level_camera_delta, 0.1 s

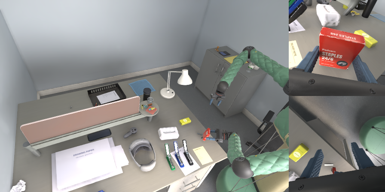R 732 1123 1169, -1 100 0, 100 1 -9, 62. L 650 1272 925, -91 31 27, 28 0 96, 70. Base. Camera 1345, 5 68 74, 100 -7 0

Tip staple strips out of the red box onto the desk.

R500500500500500500500 L497499500499499494495 B500500500
